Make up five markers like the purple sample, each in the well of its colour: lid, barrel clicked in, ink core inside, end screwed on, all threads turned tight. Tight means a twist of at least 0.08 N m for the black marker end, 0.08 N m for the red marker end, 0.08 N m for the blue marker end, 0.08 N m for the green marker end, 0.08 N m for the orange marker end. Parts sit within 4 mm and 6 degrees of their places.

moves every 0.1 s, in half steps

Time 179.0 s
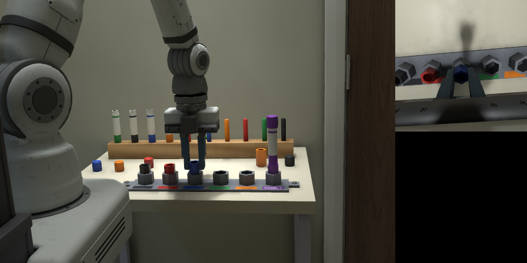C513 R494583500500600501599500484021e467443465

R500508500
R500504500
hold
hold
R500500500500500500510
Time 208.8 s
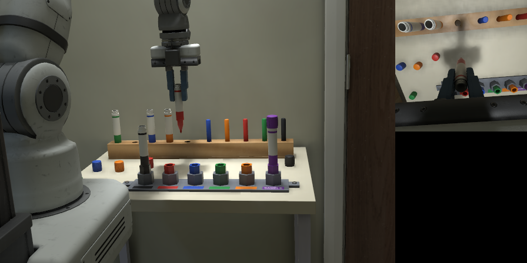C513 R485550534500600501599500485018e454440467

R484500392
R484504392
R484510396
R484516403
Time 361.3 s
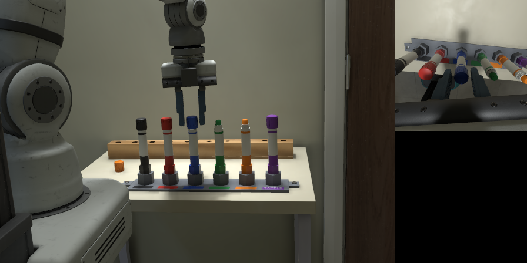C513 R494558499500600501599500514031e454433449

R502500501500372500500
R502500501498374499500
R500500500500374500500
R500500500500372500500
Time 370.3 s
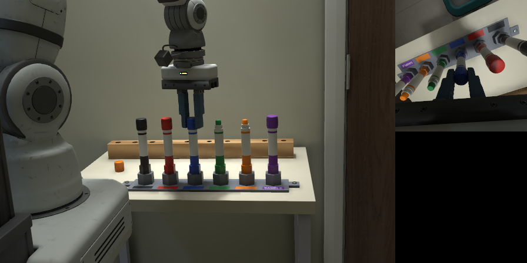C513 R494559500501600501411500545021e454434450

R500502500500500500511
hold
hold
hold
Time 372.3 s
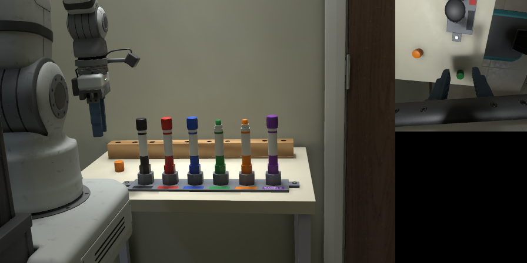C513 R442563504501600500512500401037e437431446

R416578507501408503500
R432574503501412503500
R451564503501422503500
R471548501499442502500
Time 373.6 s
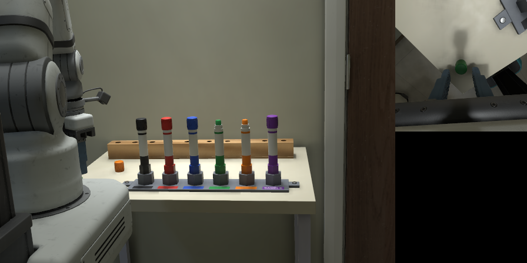C513 R428584505500600500574500432037e431439471

R500536500
R500528500
R501516498
R500508500502500501479
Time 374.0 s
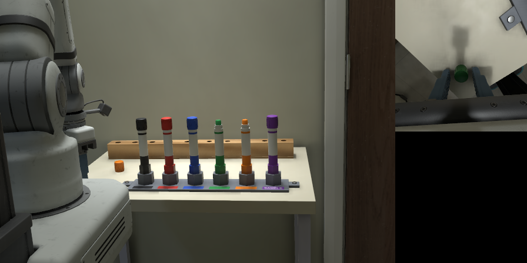C513 R428590505500600500574500432037e430443477

hold
hold
hold
R500500500
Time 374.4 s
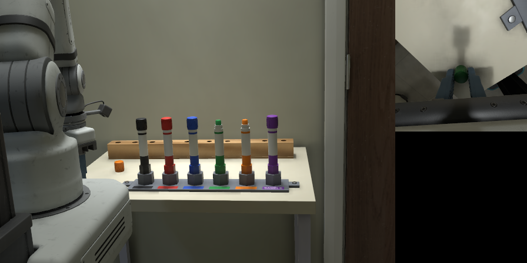C513 R428590505500600501574500432022e430443477

hold
R500498500500498500500
R500482500500482500493
R503460499500460500504
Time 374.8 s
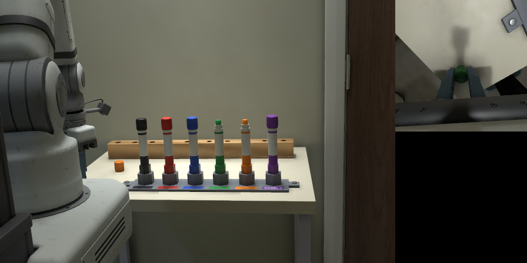C513 R428588505500600501579500438021e430442476

R508428498500438500500
R515404498500424500500
R530394497498416499500
R548396494498414499500
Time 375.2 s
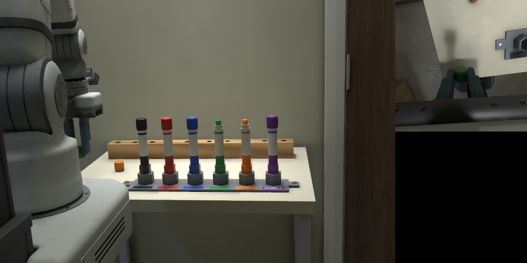C513 R432569504500600500599500486021e433434457

R569406495498416499500
R583416494500416500500
R594430492500414500500
R602440490498414499500
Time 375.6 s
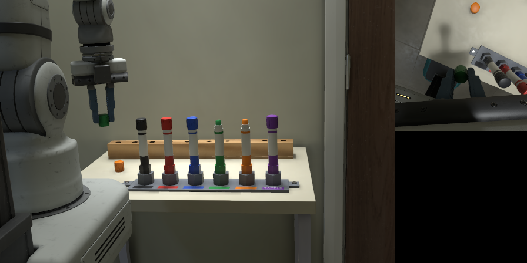C513 R446555503499600501593500537021e437429440

R609450489499414497500
R614460490499416497500
R617470489501416498500
R618478490498414499500
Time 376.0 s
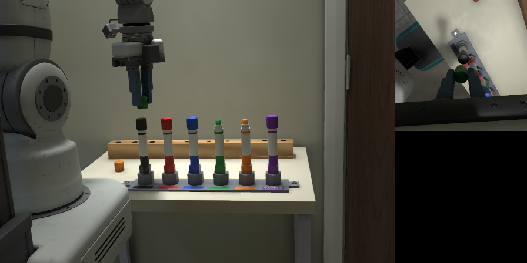C513 R471545501499600501551500586021e439429435

R621486490498414499500
R621494490499414497500
R618504490501414498500
R613512492501416498500
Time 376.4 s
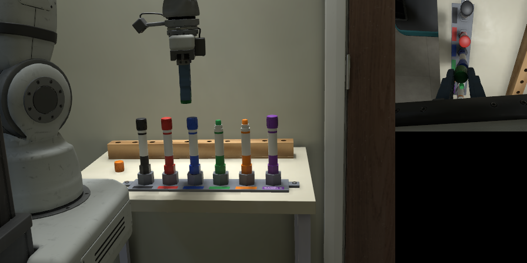C513 R494544499500600500494500600021e446430440

R596522493501422498500
R574530494499430497500
R545530495499446497500
R523526497500464500500
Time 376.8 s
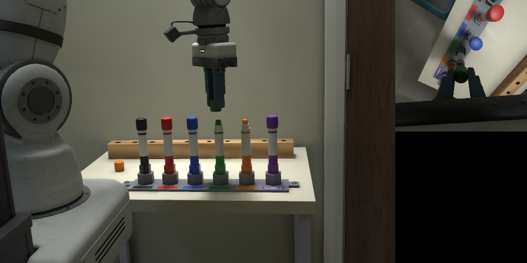C513 R507549497501600500452500588021e455433446

R507514500500484500500
R502504501500494500500
hold
hold
hold
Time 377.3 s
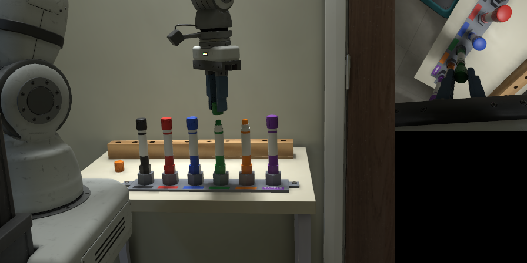C513 R508550497500600500448500586021e457433447

R500508500
R501516498498500499500
R501522498
R500520500
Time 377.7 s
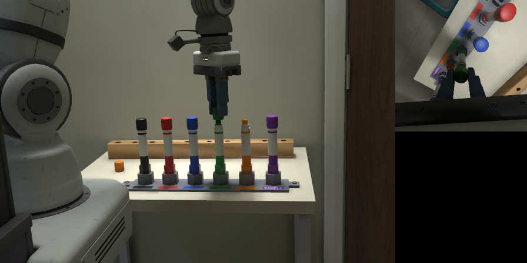C513 R508553497501600499448501586021e458434449

R498518499
R498516499
R500514500
R502510501500506500500
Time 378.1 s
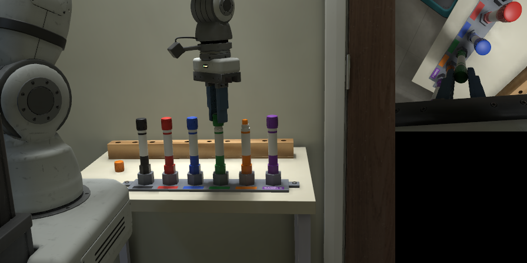C513 R508556497501600499448501586021e460435450

R500506500500528500500
R500504500500556500500
R500504500500590500500
R500504500499616502500
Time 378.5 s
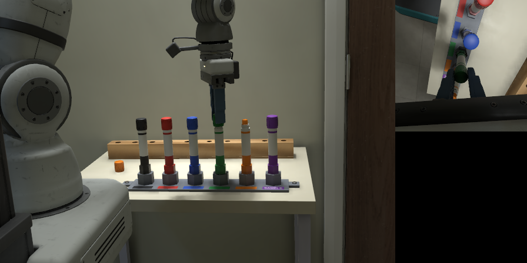C513 R508556497500600499480501598021e460435450

R500504500500628500500
R500504500500630500500
R498504499500630500500
R498504499500632500500
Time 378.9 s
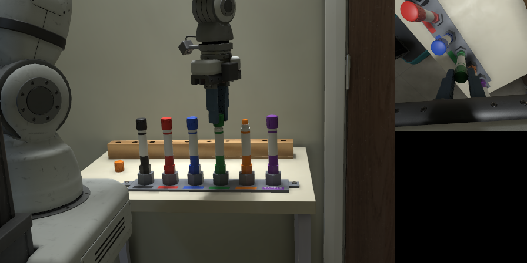C513 R508556497500600500571500570021e460435450

R498504499500632500500
R500504500500632500500
R500504500499632502500
R500504500500632500500
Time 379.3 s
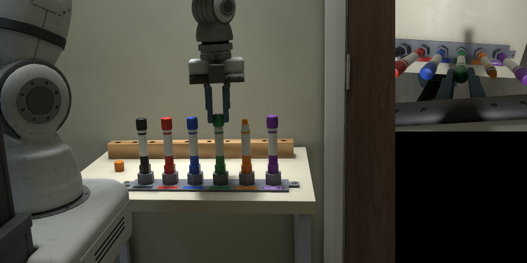C513 R508557497500600500599500488021e460435450

R499504502500632500500
R497504501500630500500
R499504502500630500500
R499504502502632501500
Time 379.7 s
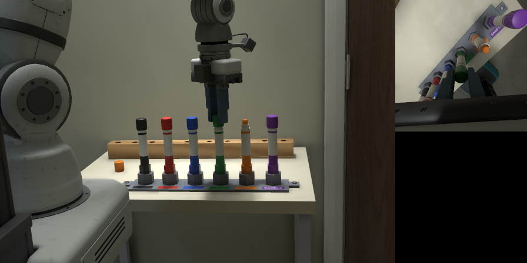C513 R508557497500600500553500415021e460435450

R500504500502632501500
R500504500500632500500
R501504503500632500500
R501504503500632500500
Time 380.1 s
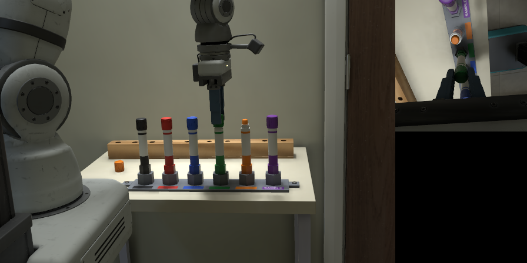C513 R508557498501600500466501406021e460435450

R502504501501630498500
R500504500501630498500
R500504500501632498500
R502504501500632500500
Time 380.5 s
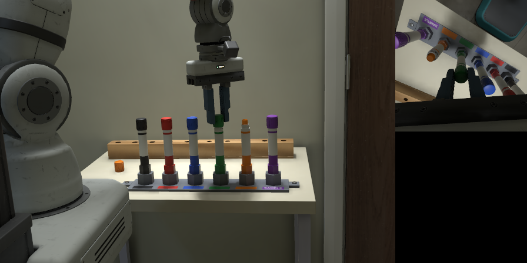C513 R508557497501600500405501468021e460435450

R502504501500630500500
R502504501500626500500
R500504500500604500500
R500504500500576500500
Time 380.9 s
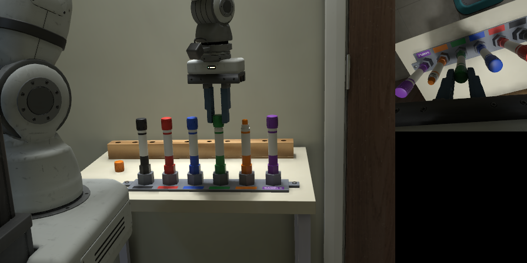C513 R508557498501600499410501543021e460435451

R500504500498542499500
hold
hold
hold
R500504500500500500510
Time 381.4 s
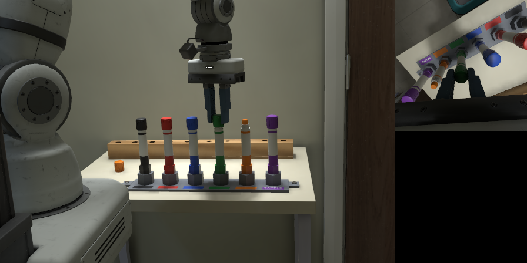C513 R508557498501600499416501554021e460435451

hold
hold
hold
R500498500500486500500
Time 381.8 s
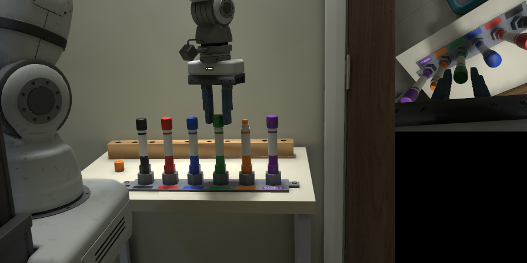C513 R508557498501600499416501554031e460435451

R500500500502460501500
R500500500502426501500
R500500500502396501500
R500498500500378500500
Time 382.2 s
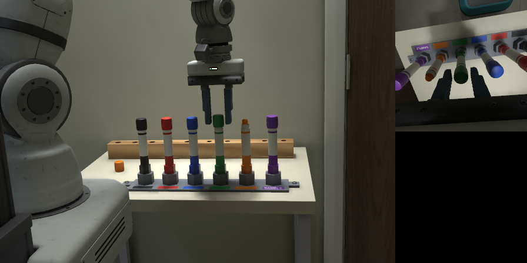C513 R508557498501600500401501511031e460435451

R500500500500372500500
R498500499500372500500
R498500499499372502500
R500500500499370502500
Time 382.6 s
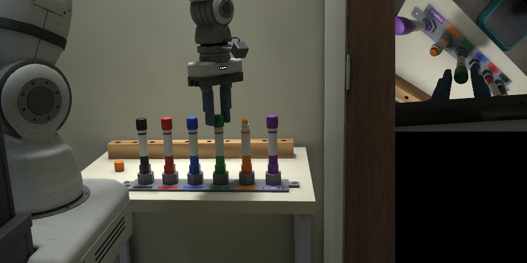C513 R508557498501600500428500430031e460435450

R500500500500370500500
R500500500500370500500
R499498497500372500500
R500500500499372502500
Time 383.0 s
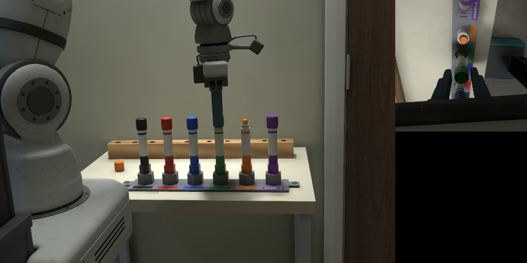C513 R508557497501600500510500400031e460435450

R501500498499370502500
R500500500500370500500
R501500498500370500500
R500500500500372500500
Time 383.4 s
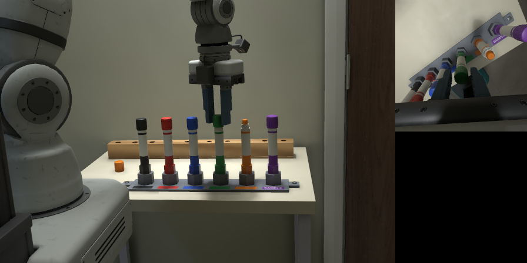C513 R508557497501600500577500436031e460435450

R500500500499372502500
R500500500500370500500
R501500498500370500500
R501500498500370500500
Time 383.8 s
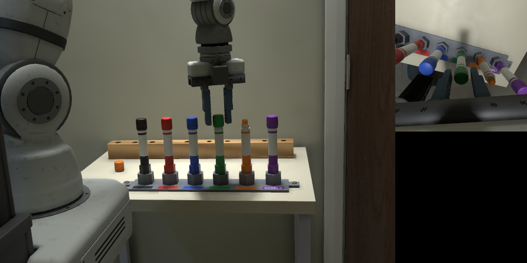C513 R508557497500600500595500531031e460435450

R502500501500372500500
R502500501500372500500
R502498501500372500500
R500498500500370500500
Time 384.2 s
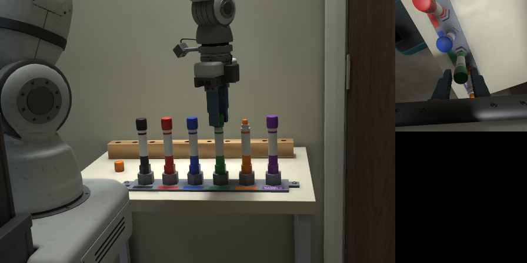C513 R508557497500600500536500593031e460435451

R499500502500370500500
R499500502500384500500
R500500500500412500500
R500500500500446500484
